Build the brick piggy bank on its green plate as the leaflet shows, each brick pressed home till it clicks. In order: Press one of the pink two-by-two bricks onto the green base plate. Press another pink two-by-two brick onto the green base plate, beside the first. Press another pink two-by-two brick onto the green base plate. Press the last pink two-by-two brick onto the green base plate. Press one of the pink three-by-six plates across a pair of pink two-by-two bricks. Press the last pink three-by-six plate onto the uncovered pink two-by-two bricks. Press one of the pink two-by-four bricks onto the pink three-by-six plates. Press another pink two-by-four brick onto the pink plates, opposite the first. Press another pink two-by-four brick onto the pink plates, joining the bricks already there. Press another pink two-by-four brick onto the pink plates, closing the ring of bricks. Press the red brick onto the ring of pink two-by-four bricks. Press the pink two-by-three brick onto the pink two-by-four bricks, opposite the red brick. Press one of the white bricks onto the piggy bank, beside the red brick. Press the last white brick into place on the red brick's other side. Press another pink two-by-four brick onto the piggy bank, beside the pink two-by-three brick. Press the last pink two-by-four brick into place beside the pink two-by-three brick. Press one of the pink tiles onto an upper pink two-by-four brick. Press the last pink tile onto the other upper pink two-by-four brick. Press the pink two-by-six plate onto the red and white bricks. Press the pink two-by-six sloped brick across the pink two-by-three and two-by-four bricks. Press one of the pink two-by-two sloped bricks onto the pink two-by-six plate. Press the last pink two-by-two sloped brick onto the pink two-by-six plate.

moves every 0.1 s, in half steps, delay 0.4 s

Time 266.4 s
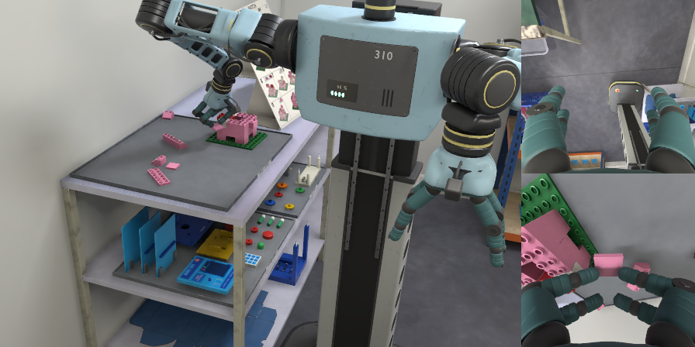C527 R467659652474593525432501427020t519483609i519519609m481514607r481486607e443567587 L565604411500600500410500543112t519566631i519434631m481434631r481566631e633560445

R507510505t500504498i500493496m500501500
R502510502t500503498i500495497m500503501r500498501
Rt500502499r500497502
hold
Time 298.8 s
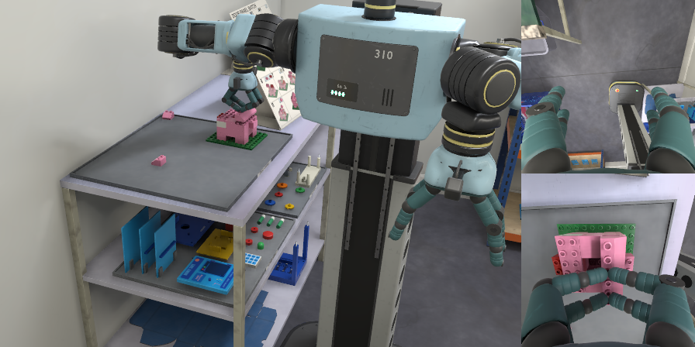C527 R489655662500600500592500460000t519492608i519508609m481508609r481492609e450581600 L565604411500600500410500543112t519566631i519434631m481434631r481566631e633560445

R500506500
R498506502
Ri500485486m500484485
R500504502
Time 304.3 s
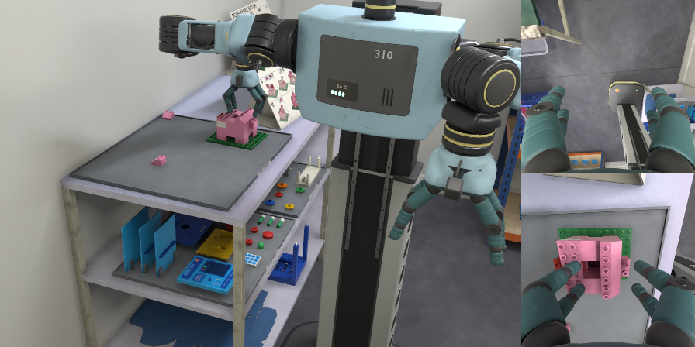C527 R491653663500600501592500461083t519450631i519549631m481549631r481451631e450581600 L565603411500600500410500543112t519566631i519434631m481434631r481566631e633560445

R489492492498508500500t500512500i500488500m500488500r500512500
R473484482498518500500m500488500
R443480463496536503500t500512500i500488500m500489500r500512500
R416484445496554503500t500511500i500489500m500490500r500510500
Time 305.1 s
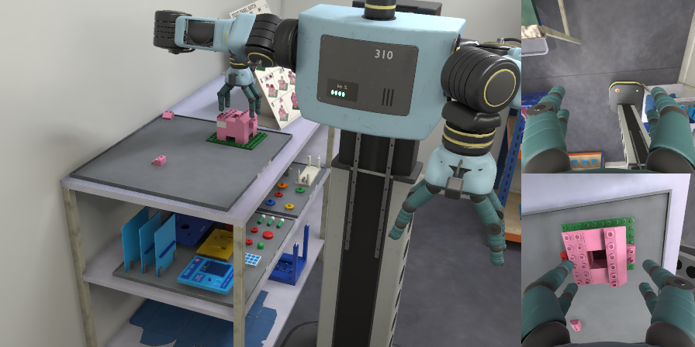C527 R485651659500600500586500449090t519447631i519553631m481553631r481447631e448578597 L565603411500600500410500543112t519566631i519434631m481434631r481566631e633560445

R364498409495592507500t500511500i500489500m500489500r500511500
R366498410495590509500t500505500i500489500m500489500r500510500
R370496412497590509500t500504500i500495500m500495500r500505500
R379496416497586509500i500495500m500495500r500504500
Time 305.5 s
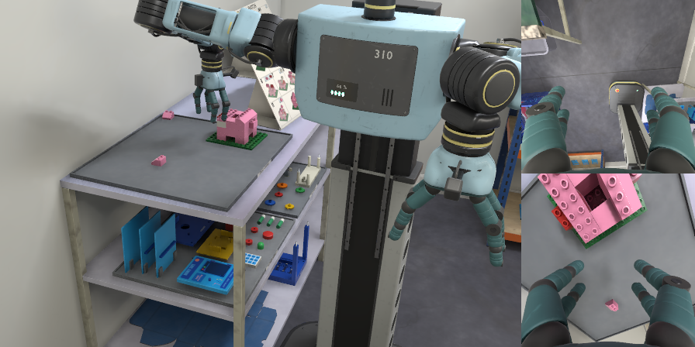C527 R463650645496600499552501414064t519462631i519541631m481542632r481459631e442563583 L565604411500600500410500543112t519566631i519434631m481434631r481566631e633560445

R397502428499574508500t500506499i500494499m500494499r500506499
R422512442499558506500t500501499i500499499m500499499r500501499
R451532463499538504500i500499500m500499500r500501500
R475550482t500498500i500501500r500499500
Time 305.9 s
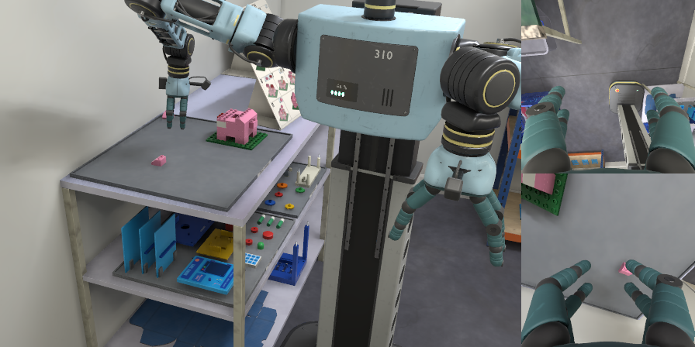C527 R439650629492600500501500400045t519470631i519531631m481532632r481469632e441551569 L565604411500600500410500543112t519566631i519434631m481434631r481566631e633560445

R491566493498508502500
R498572498e491532532
R502560500e492530528
R502544502
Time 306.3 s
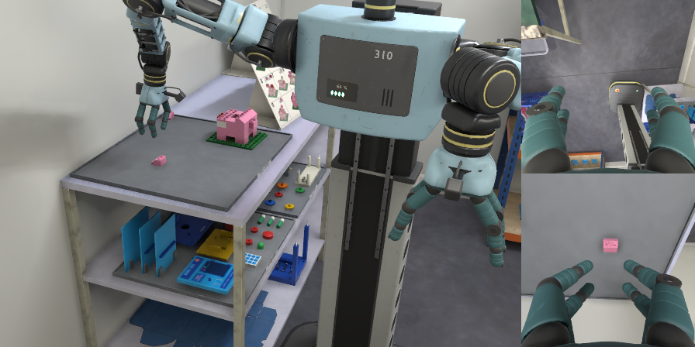C527 R426653620489599504468500405041t519472630i519529631m481529631r481471631e442548561 L565604411500600500410500543112t519566631i519434631m481434631r481566631e633560445

R504522501
hold
hold
hold
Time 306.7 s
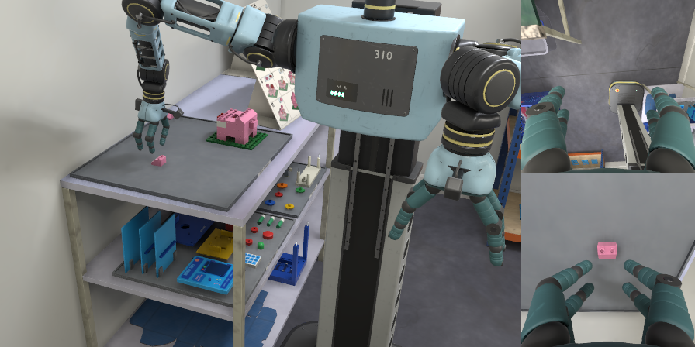C527 R425665619489599503467499406041t519471631i519529631m481529631r481471631e440553566 L565603411500600500410500543112t519566631i519434631m481434631r481566631e633560445

hold
hold
hold
hold
hold
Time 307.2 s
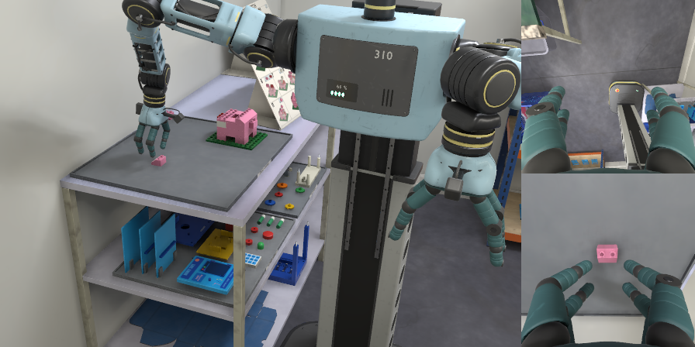C527 R425667619489599503467499406041t519471631i519529631m481529631r481471631e440555568 L565604411500600500410500543112t519566631i519434631m481434631r481566631e633560445

hold
R502498502
hold
hold
R502514502
R502528502502500502500
R502536502
R502534502
R502522500
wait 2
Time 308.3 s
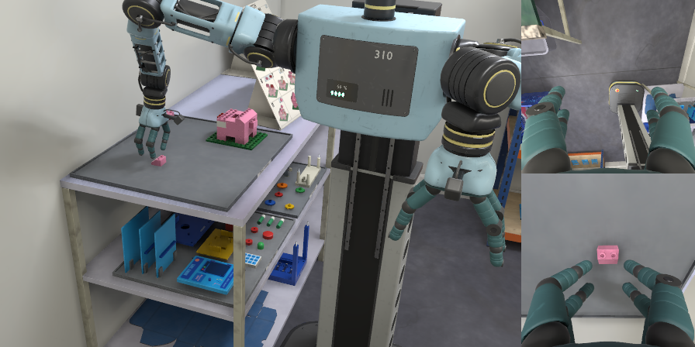C527 R425669619489599503467499406041t519471631i519529631m481529631r481471631e440556569 L565604411500600500410500543112t519566631i519434631m481434631r481566631e633560445

hold
hold
Rt500505500i500494500m500493499r500506500
R502500502t500511500i500488500m500487499r500512500
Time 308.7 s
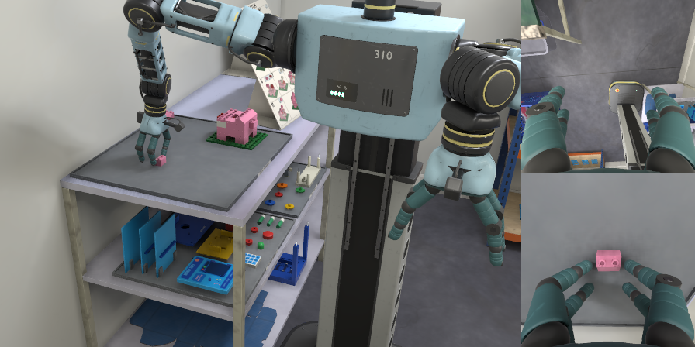C527 R425673619488599504467500406041t519471631i519529631m481529631r481471631e440558571 L565603411500600500410500543112t519566631i519434631m481434631r481566631e633560445

Rt500511501i500488500m500488500r500512500
Rt500502500i500495499m500495499r500505499
Rt500509496i500483493m500486494r500515494
R504496501t500518491i500471486m500475487r500525487
R512478510t500522490i500467483m500472484r500528484
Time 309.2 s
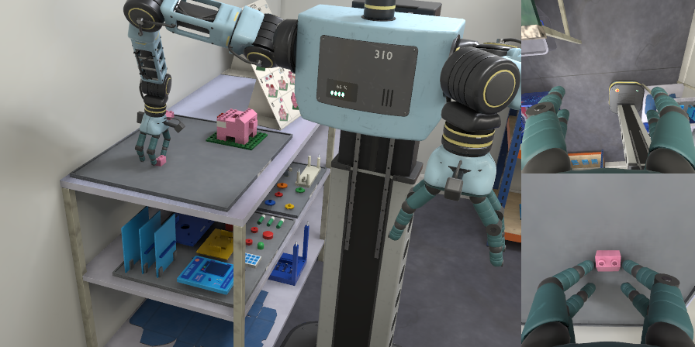C527 R425673619488599504467500406033t519476631i519525631m481524631r481475631e440558571 L565604411500600500410500543112t519566631i519434631m481434631r481566631e633560445

R524454522t500524490i500466483m500479488r500521488
R548428547500502498500m500483491r500517491
R570410570
R592400592498504498500e501498504
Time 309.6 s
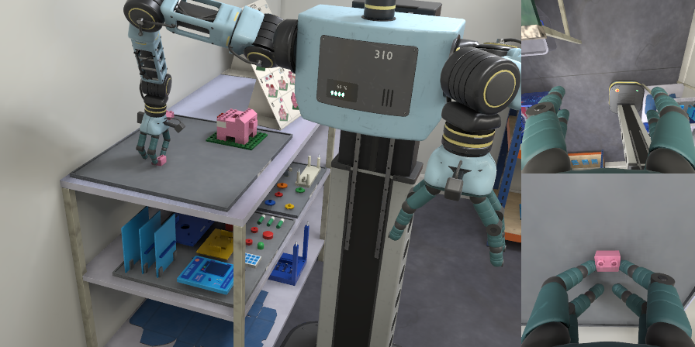C527 R425673619488599504467500406026t519479630i519521631m481509627r481491627e440558572 L565604411500600500410500543112t519566631i519434631m481434631r481566631e633560445

R606402606498504500500
R616424613500506500500
R618452617500506500500
R616478615500506500500
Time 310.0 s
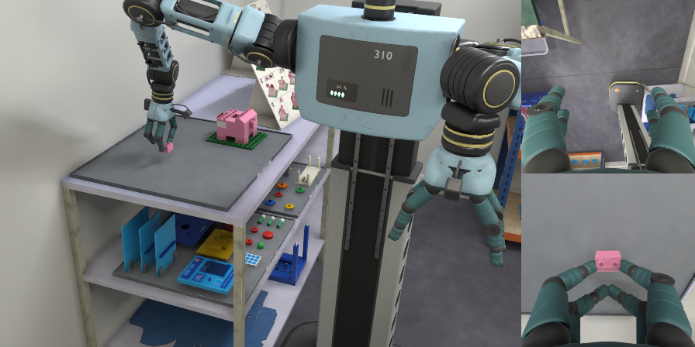C527 R432663626489599504466500406025t519480630i519521631m481505626r481495626e440555570 L565604411500600500410500543112t519566631i519434631m481434631r481566631e633560445

R611492610
R596498592502504500500
R577502573
R550504547
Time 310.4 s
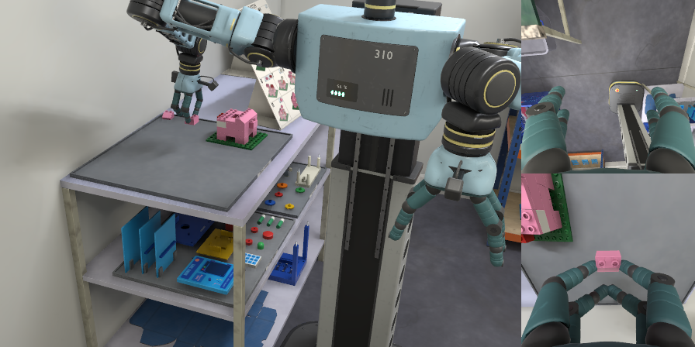C527 R450649644489599504463500407025t519480630i519521631m481505626r481495626e440559577 L565604411500600500410500543112t519566631i519434631m481434631r481566631e633560445

R528508526
R512508510t500522491i500465481m500483489
R505510503
R502508502
